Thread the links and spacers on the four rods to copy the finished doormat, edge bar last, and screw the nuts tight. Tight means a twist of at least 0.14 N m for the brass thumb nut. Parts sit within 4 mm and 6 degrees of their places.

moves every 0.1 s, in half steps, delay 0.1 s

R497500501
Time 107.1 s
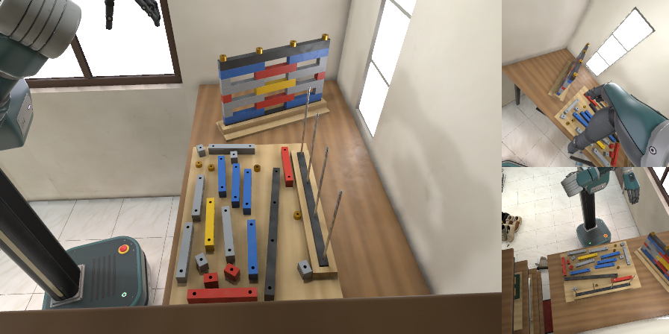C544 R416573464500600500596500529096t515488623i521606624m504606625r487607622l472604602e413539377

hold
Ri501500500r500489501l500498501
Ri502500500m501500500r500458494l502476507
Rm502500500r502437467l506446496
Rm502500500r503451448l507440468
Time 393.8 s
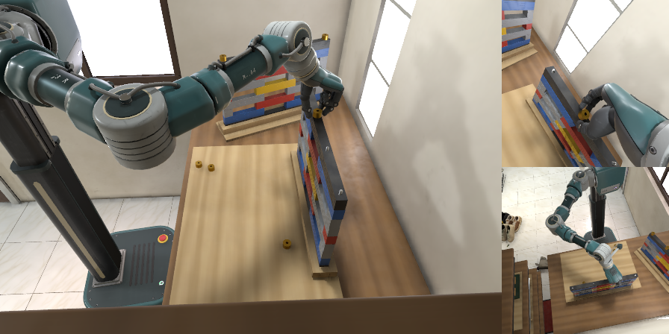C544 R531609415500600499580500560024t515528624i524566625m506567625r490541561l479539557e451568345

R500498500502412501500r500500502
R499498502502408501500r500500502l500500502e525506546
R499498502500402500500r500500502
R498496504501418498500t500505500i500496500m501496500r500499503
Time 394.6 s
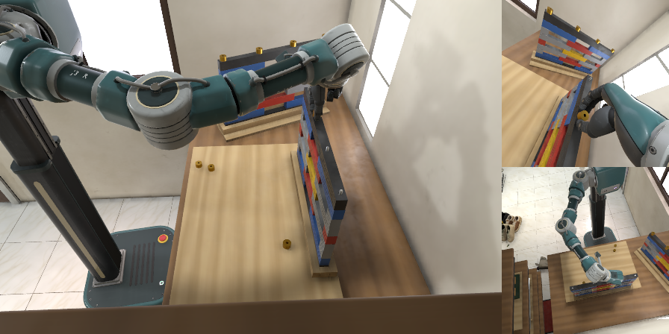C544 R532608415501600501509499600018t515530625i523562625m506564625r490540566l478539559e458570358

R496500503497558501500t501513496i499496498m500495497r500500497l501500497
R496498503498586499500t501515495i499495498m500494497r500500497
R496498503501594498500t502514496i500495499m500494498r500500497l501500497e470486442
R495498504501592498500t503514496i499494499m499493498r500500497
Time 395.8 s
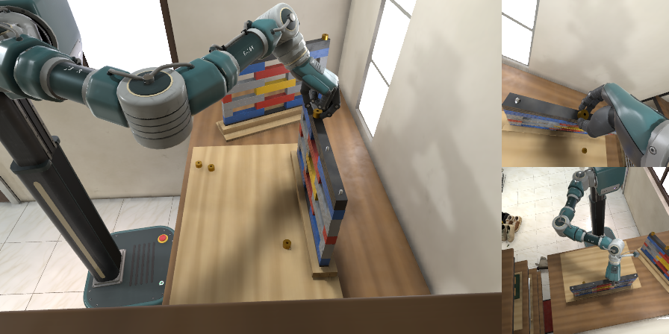C544 R532609415501600500589499454014t515533624i524561625m506563625r490541557l479540552e459566359

R497498501497618501500
R497498501499618502500t503515495r500501499l500501499e528500623
R495498502499610502500t502511497i499495498m500494498
R493498501499574502500t501504499i500498499m500498499l500500501e512490586
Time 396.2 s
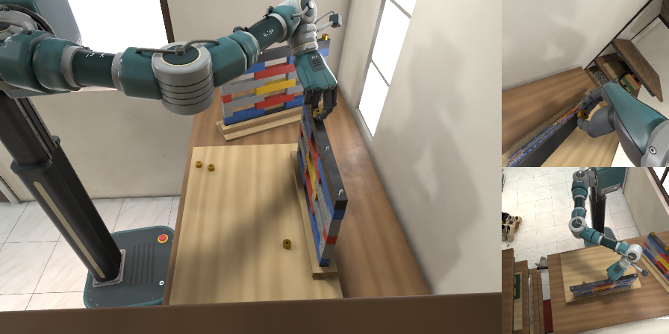C544 R533609415500600500528500404014t515533624i524561625m506563625r490542556l478541551e464566382

R493498501499532502500t500499500i500501500m500501500r500499501l500499501
Ri500501500m500501500
Rt500498500i500502500m500502500
Ri500502500m500502500
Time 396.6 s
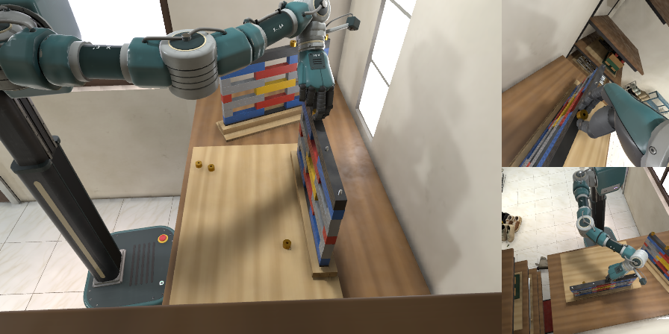C544 R532609415499600500514500401018t515531624i524563625m506564625r490541557l478540552e465564386

Rt500499500m500501500
R496500503500494500500
R497500501501460498500t500499500r500500502l501500502
R498500499503422499500i500501500r500500503
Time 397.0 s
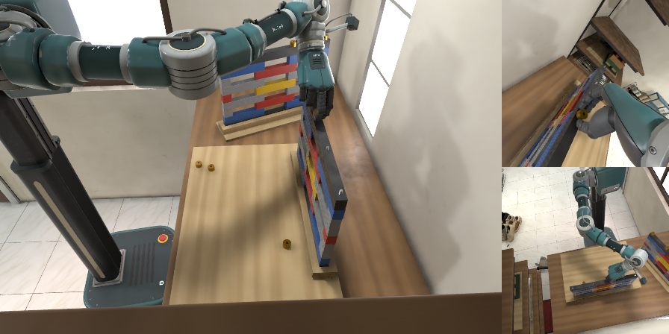C544 R532609415500600500525500403020t515530624i524565625m506565625r490541558l478540552e465565383

R496498498503400499500t500499500r500500502
R496498500502396501500t500499500r500499504l500500502e475494397
R496498503502398501500r500499504
R496498503502398501500r500500504
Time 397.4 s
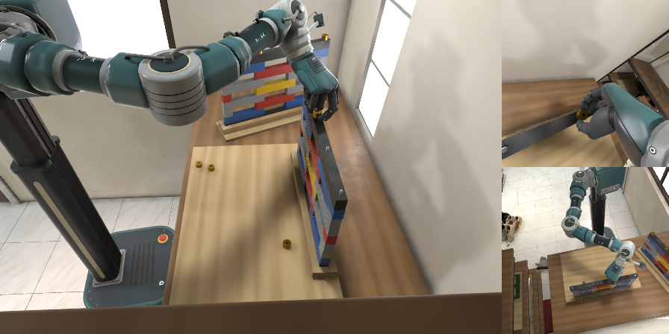C544 R532609415499600500582501443022t515529624i524565625m506565625r490540562l478540555e460564362

R496498503502396501500r500500502l500500502
R497498501502396501500t500499500r500500502e467502432
R497498501502398501500r500500502
R499498502503398499500l500500502
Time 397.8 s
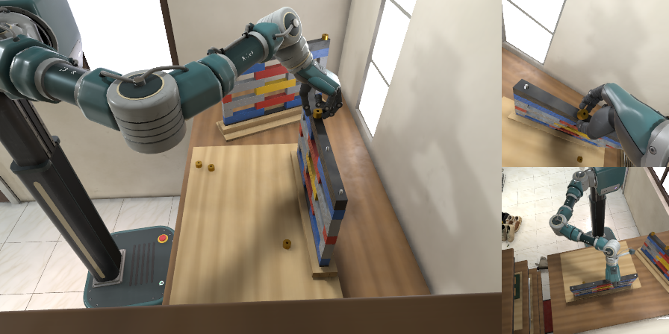C544 R532609415498600500599502513023t514528624i524565625m506565625r490540565l478540557e453565348

R499500502503400499500
R499498502503404499500
R499496502502408501500l501499501
R499498502502408501500l501499501
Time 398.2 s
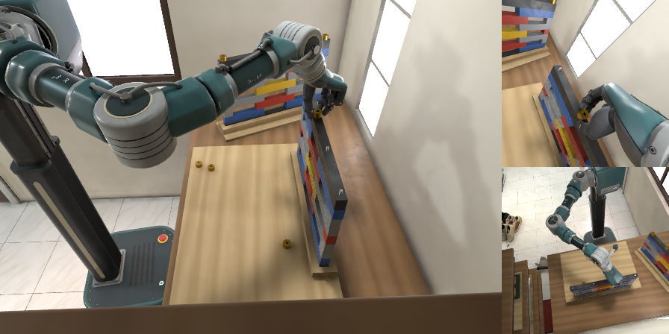C544 R532609414499600499569502573023t514528624i524565625m506565625r490540566l478540559e452568347

R499498502502404501500
R497500501502400501500
R496498503503424499500t501505500i499496500m501495500
R495498504501464498500
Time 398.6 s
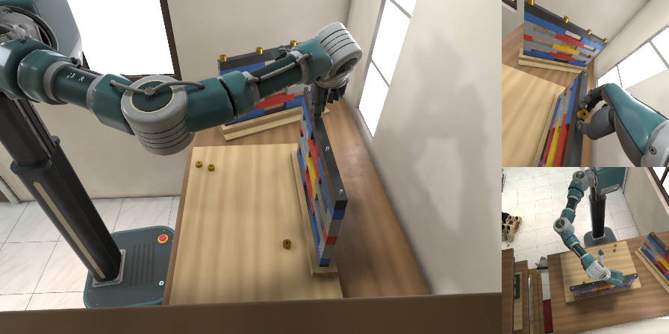C544 R532609415499600500512500599021t515529624i524565625m506564625r490540566l479539559e458570359

R496498500498494499500i500496500m500496500
R496498500498504499500t501505499i500500499m500499499
R497498501498530499500t501510497i499497499m499496498r500500497l500500498e489496474
R497498501498566499500t501516495i499494498m499492496
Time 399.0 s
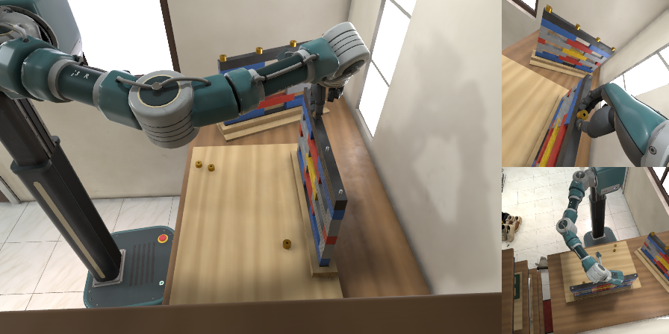C544 R532609415500600499516501599016t515531624i524562625m506562625r490540565l479539559e458570358

R495498502500590500500r500500497l501500497
R495498502501594498500t502515495i499492497m500491496r500500497
R496498503501594498500i498492498r500500497l501501498e483478465
R498498504501594498500r500500497l500500498
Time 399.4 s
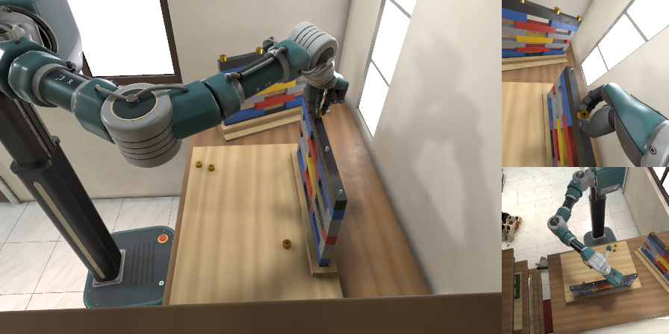C544 R532609414499600500572501569014t514533624i524562625m506562625r490540561l479540556e452568346

R498496504500594500500r500500497l500500498
R498498504500596500500
R498498504498604499500r500501498l500501498
R498498504498612499500
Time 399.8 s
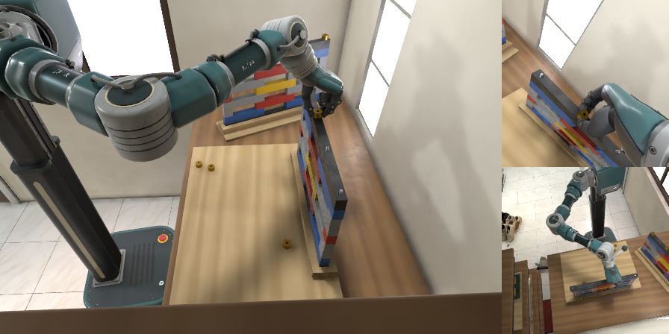C544 R532609415499600501600501508014t514533624i523562625m506562625r490540559l479540553e453564349

R498498504498616499500
R499498502498618499500m500492497r499501498l500501499
R497496501498618499500
R497496501498616499500e532502611
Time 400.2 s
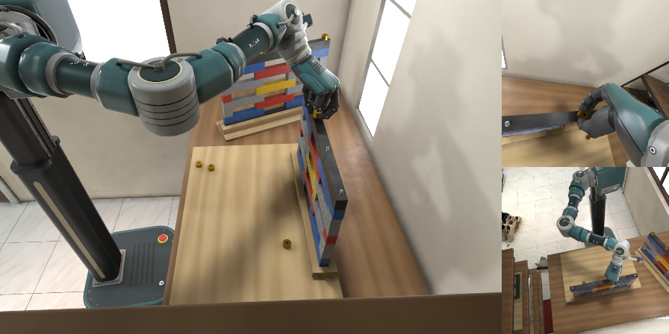C544 R532609415500600501573501432014t514532624i523561625m506561625r490541557l478541552e461565366

R497498501499616502500r500502499l500501499
R496498503499600502500t502509497i499496498m500495498r500501500
R495498502499560502500t500502500i500499500m500499500r500499500l500499500
R495496502500508500500t500499500i500501500m500501500l500499501
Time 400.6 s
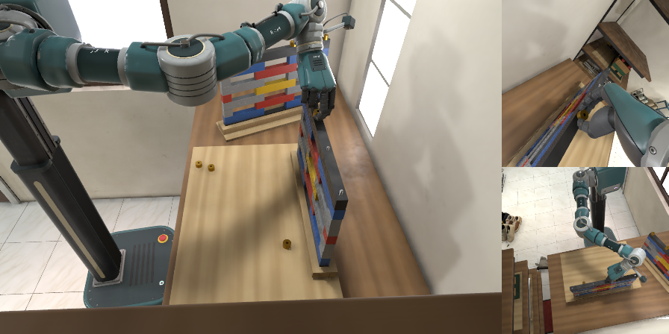C544 R533609415500600501516501401015t514532624i523562625m507562625r490542556l478542551e465566385

R495498502500452500500t501499500i500502500m500501500e496496454
R496498500500414500500t501498500i500502500m500502500
R496498500500398500500i500502500e482490401
R495500502500396500500i500501500
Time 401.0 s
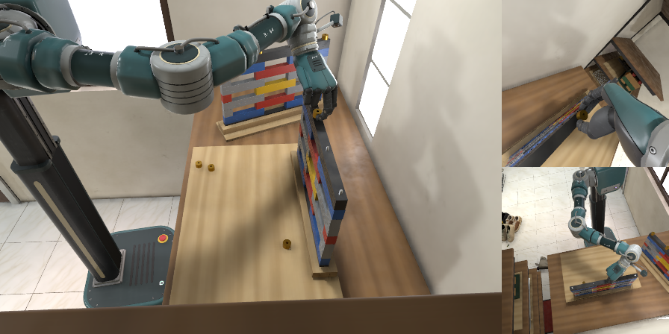C544 R532609415500600501561501420020t514529624i523564625m507564626r490541556l478541552e462564370

R495500504499396502500
R496498503501398503500r500500501l501500501
R496498503502398501500m500501500r500500502e466502424
R497500501502396501500t500499500i500501500r500499505l501498505
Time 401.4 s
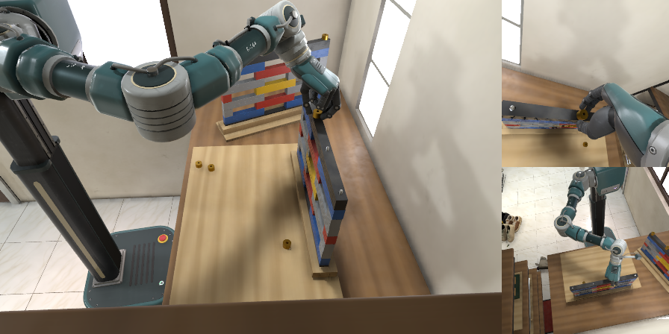C544 R532609415499600500598501481021t514529624i523565625m507565626r490541557l478541552e456565353

R497498501502396501500
R497500501502398501500r500500504
R499498502503402499500r500500502
R499498502503404499500
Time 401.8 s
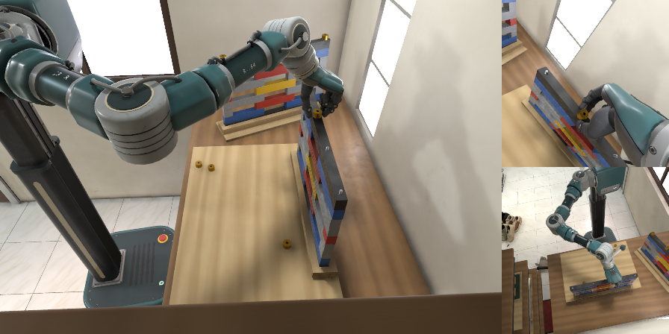C544 R532609415499600499586502551023t514528624i523566625m507566626r490540563l478539557e451567346

R499498502504406500500r500500501
R499498502502406501500r500500502l500500501
R499498502502404501500l500500502
R498498504502404501500t501502500i500499500m500497499r500500502l501500502
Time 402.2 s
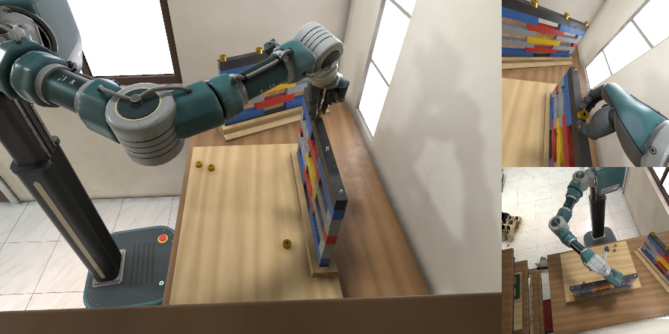C544 R532609414499600499536501593023t514528624i523566625m507566626r490540564l478539558e455570353

R495498504502434501500t501505500i500496500m500495499r500500502
R496498503501474498500m500495500e512492527
R496496500499500497500t500501500i500498500m499500500
R496498500498510499500t500506498m500499499r500500499
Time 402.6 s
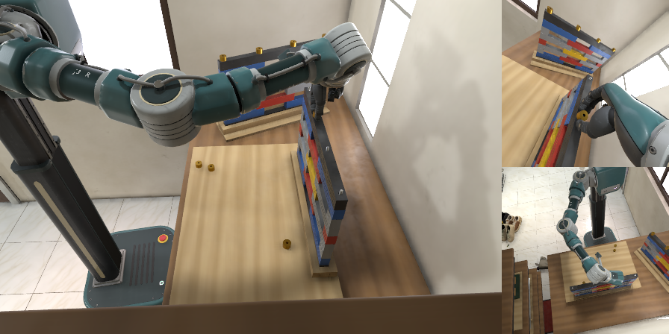C544 R532608415500600500509500600018t515530625i523562625m506563626r490540566l479539559e458569359

R497500501497540501500t501512496i499496498m500494497r500500497l500500498
R497500501498574499500t502516495i499494498m500491496
R495498502501594498500r500500497l501500497
R495498502501596498500i499494498m499491496r500500497e473482449
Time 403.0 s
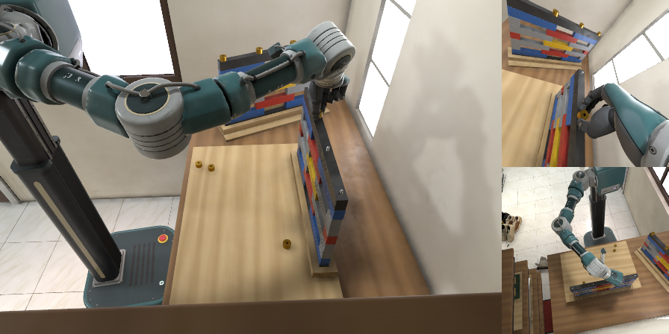C544 R532609414499600499550501586015t515533624i523562625m507563625r490540563l479539557e453570349

R498498504501594498500r500500497l501501498
R498498504498592499500r500500497l500500498
R496498503500592500500r500500497l500500498
R496498503500598500500
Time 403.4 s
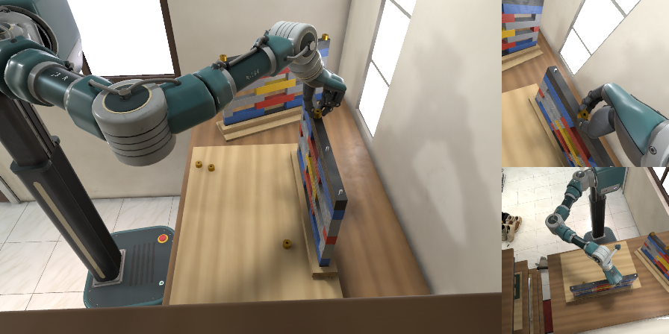C544 R532609415499600500593501538014t515533624i523562624m506562625r490540560l479539554e452565346

R499498502499608497500r500501498l500501498
R499498502499614497500
R499498502498616499500
R499498502500616500500t501514496r500501499l500501499
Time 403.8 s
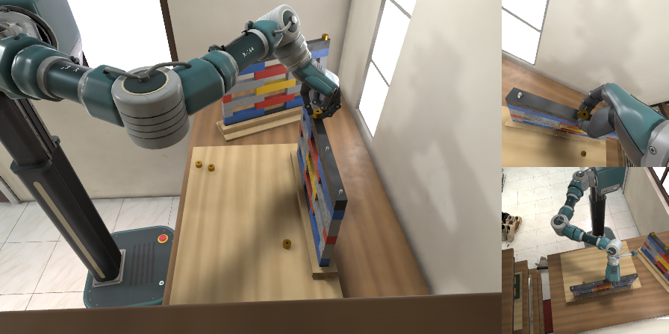C544 R532609415499600501592501462014t516532624i523562625m506562624r490540558l479540552e458565357

R499498502498618499500
R497498501498616499500e532498616
R497498501498616499500t501514496l500501499
R495498502500588500500t500506498i500497499m500496499
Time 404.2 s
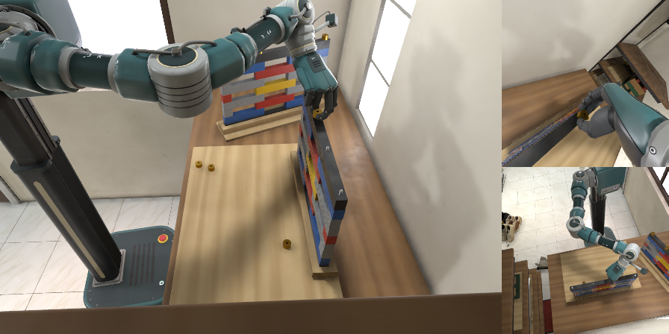C544 R533609415501600501534501406014t515532624i523561624m506561624r490541557l478542551e464565379

R495498502499546502500t501500500i500501500m500501500l500499500
R496498500500514500500t501499500i500501500l500499501
Rt501499500i500502500m500501500
Rt500499500m500501500
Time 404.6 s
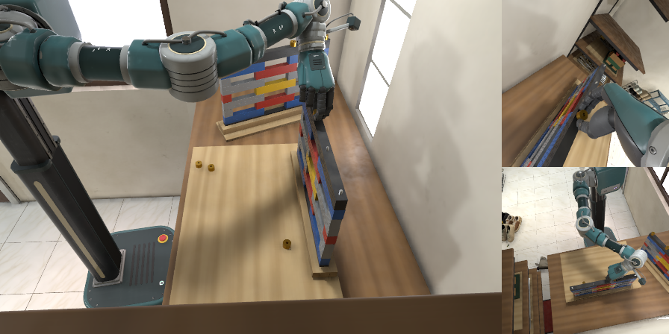C544 R532609415501600501514501401018t515530624i524563625m506563625r490541557l478541552e465565385

hold
Ri500499500
R496498503
R496498503500490500500
R496498503500454500500
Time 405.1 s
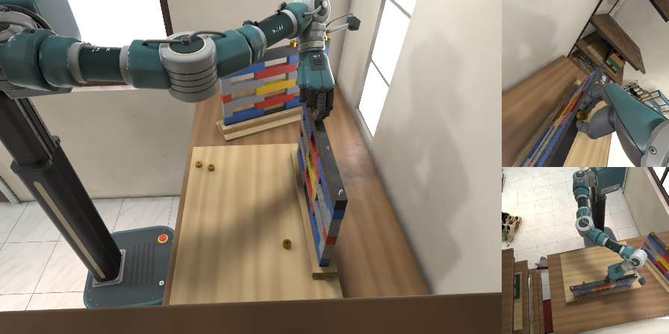C544 R532609415500600501516501401019t515529624i524563625m506564625r490541557l478541552e465565385

R497498501500418500500e490498419
R496498500500400500500
R496498500500398500500r500500501e477496405
R496500503500398500500t500499500
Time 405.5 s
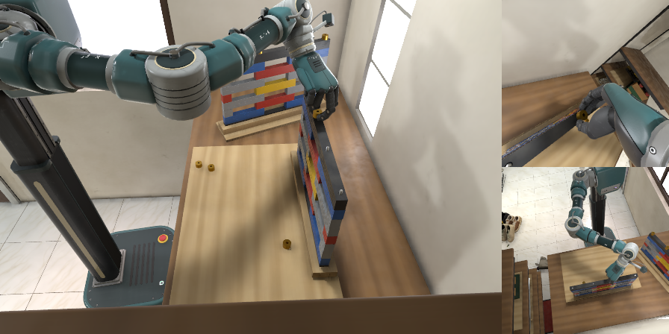C544 R532609415500600501572501430019t515529624i524563625m506564625r490541557l478541552e461565366

R498498504500398500500i499500500
R496500503502398501500e467500423
R496498503502396501500
R497498501502396501500
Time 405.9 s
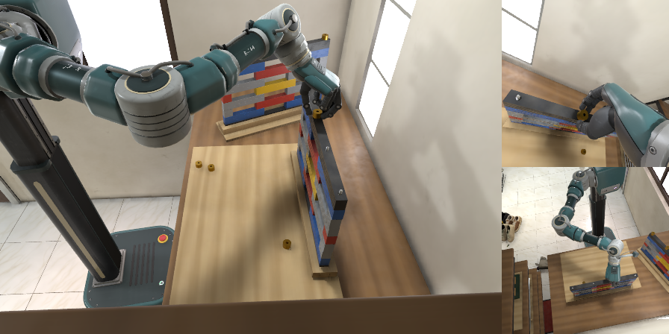C544 R532609415499600500600501496020t515528624i523563625m506564625r490541558l478541552e455565351

R497496501502398501500i501500500
R497498501503402499500
R499498502503406499500
R500498500502406501500
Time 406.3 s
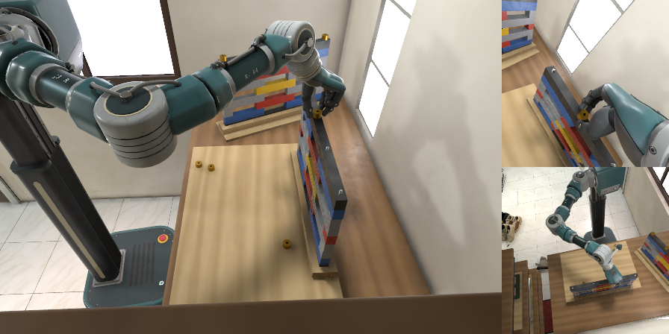C544 R532609415499600499579501562021t515528624i524564625m506564625r490541558l478541552e451568346

R499498502502406501500
R499500502502404501500e530510558
R497500501502402501500t500501500i500501500r500499505l501498505
R496498503500428500500t500505500i500497500m500496500r500499508l501498508
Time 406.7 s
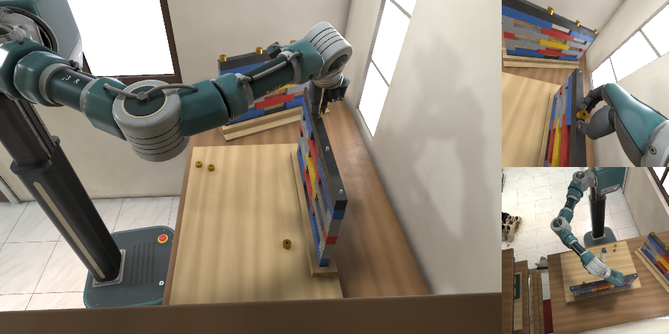C544 R532609414499600499523501597021t515528624i524564625m506564625r491541559l478540553e457570356

Rt500502499i499500500m501500500
Rt501506499i499498500m500499500r499500502l500500502
R496498500500504500500t501513496i499496499m500497498r500500497l500500498
R497498501500532500500t502516495i499494498m499493497r500500497l501500497
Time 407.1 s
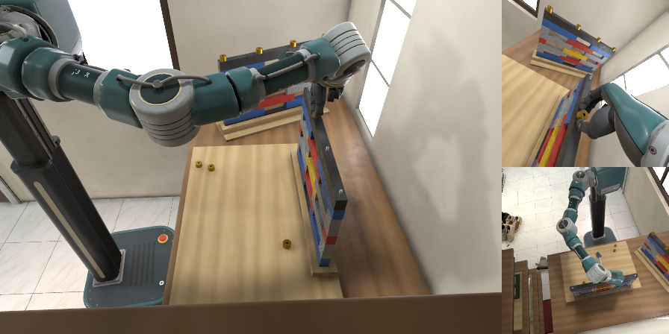C544 R532609414499600499509501600016t515532624i523563625m506563625r490540564l479539558e458570360

R498498504498570499500i499494498r500500497e471502441
R496498503499592497500t501512497r500500497l501501497
R494498503501596498500t501509498i500495499e470480442
R496498503501594498500t501511497i500494499r500500497l500500498
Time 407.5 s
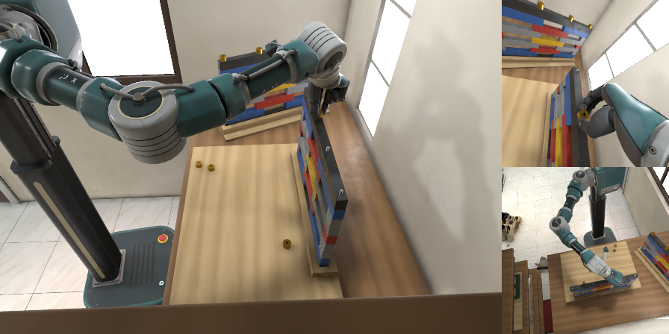C544 R532609414499600499561501579015t515533624i523562625m506562624r490540560l479540555e452568348

R498498504501592498500t501513496i499493498m500493498r500501497l500500498e491488484
R498498504501592498500t501514496l500500498
R498498504500598500500t501515495i499492497m500492497l500501498
R498498504500608500500i499493498r499501498
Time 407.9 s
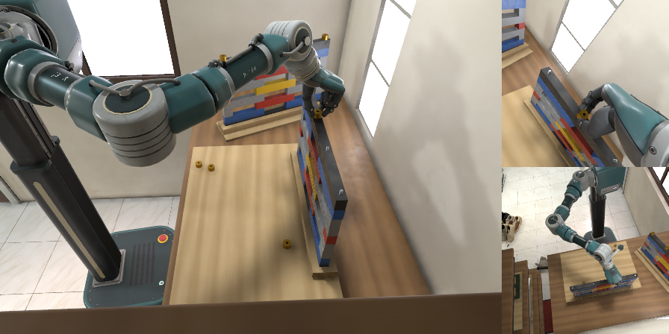C544 R532609415499600500597501525014t515533624i524562625m506562625r490541558l479540552e452566347

R498498504498614499500
R499498502498616499500e537496578
R499498502498616499500t502515495r500502499l500501499
R499498502498618499500e536496604
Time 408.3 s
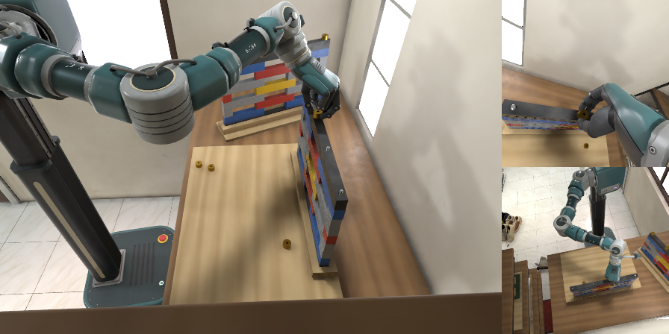C544 R532609415500600501585501447014t514533624i524562625m506562625r490542556l478541551e459565361

R497498501500618500500
R497498501499616502500
R495498502499596502500t501508498i499496499m500495499
R493498501497556501500t500501500i500499500m500499500
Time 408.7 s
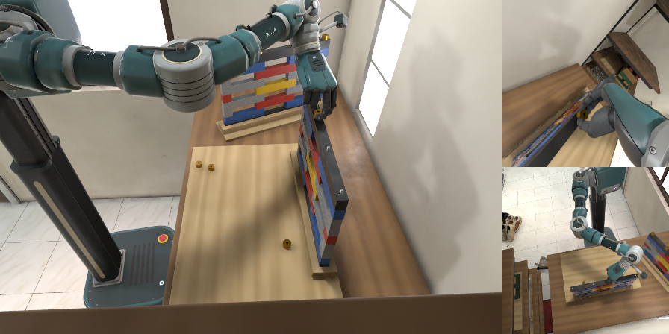C544 R533609415500600501523501403014t515533624i524562625m506562625r490543556l478542551e465566383

R493498501500502500500t500499500i500501500m500501500
R496498500500446500500t500499500i500502500m500501500e495494447
R497500501500412500500t500499500i500502500m500502500
R496498500499398502500
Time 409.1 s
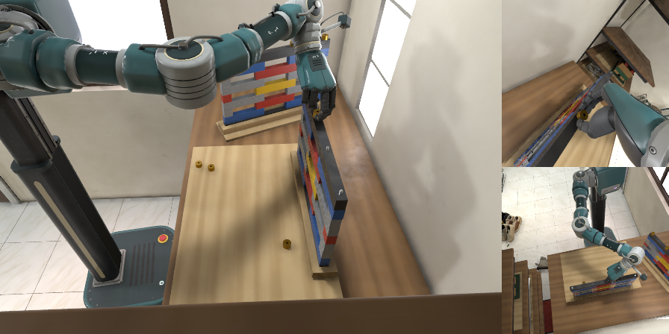C544 R532609415501600501546501411019t515530624i524564625m506564625r490543556l478542551e463565375

R496498503499396502500t500500499m500501499e476494407
R496498503502396501500
R496500503502396501500
R497498501502396501500
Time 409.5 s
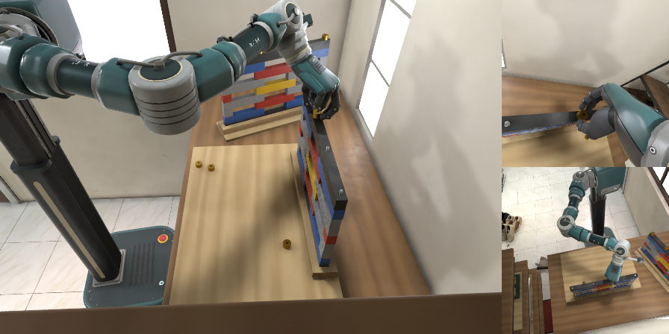C544 R532609415499600500594501465020t515530624i524564625m506565625r490543556l478542551e458565357

R496500503502396501500e467508436
R496498503502396501500t500499501r500499502l500499501
R497498501503398499500r500500503l500500502
R497498501503400499500r500500503l500500503
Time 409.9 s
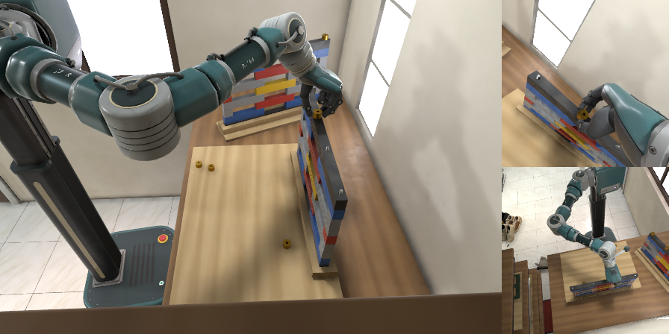C544 R532609415498600499593502536021t515529624i524564625m506565625r490543557l478541552e452566346

R499498502503404499500r500500502
R499498502503406499500
R499498502502406501500m500500501r500498502l500500501
R499498502502402501500t500499500i500501500r500498503l500500502
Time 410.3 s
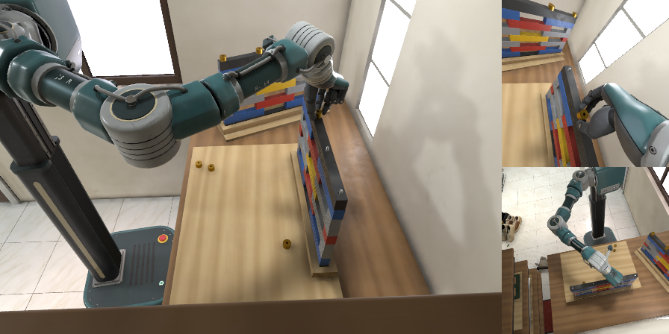C544 R532609414499600499550502586021t515529624i524565625m506565625r490542560l478541554e454570350

R498498504503406499500t500503500i500497500m500499500r500498506l501498506
R496500503501438498500t501502500i500499500l501498505
Rt501507498i499497499m500497499r500500502l501499502
R496498500498500499500t501512496i499495498m500495498r500501498l501500498
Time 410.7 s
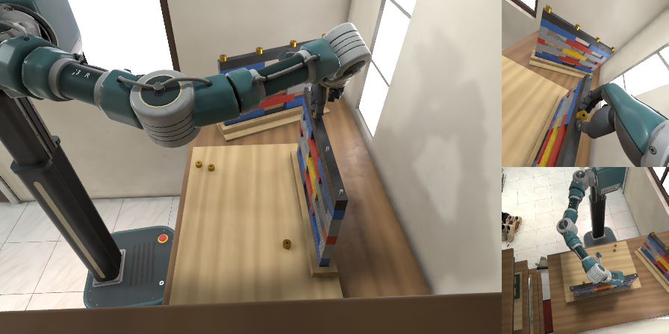C544 R532609415500600500508500600018t515530624i524563625m506564625r490540565l479539559e459570360

R495498502500512500500t501517495i499493498m500493498r500500497
R496498503500544500500i499493498m500494498r500500497l501500497e486496460
R496498503498578499500t501509498i499496499m500497499r500500497
R495496502498594499500r500500497l500500498
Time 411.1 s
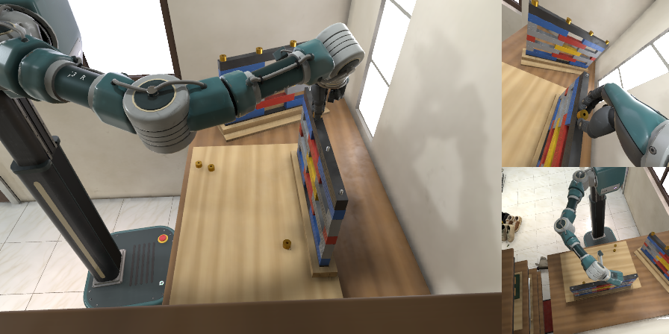C544 R532609414499600499536501593014t514533624i523562625m506562625r490540562l479539556e455570352

R496498503501596498500t503510497i499495499m500496498r500500497l500500498
R498498504501594498500t503512496i499494498m500494498l500500498
R498498504501592498500t503514496i499493498m500493498r500501497l500501498
R498498504500594500500l500501498
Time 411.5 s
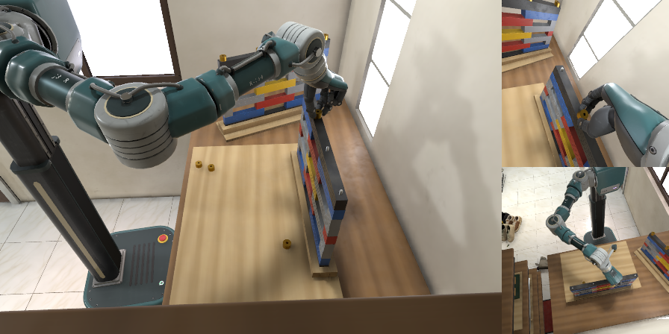C544 R532609415499600500586501551014t515533624i523562625m506563625r490540558l479540553e451567345

R498498504500600500500t503514495
R498498504498608499500m499494497r499501499l500501499
R498498504498614499500
R498498504498618499500
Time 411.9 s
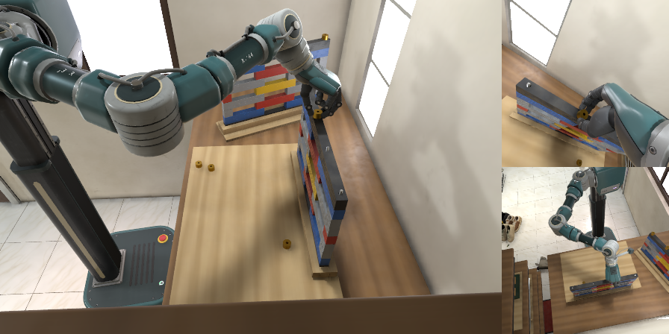C544 R532609415499600501598501480014t515533624i523562625m506562624r490542557l478541552e456565353

R499498502498618499500r500502499l500501499e538496596
R499498502498618499500
R497496501500616500500
R496498500499616502500t502512496m500495498
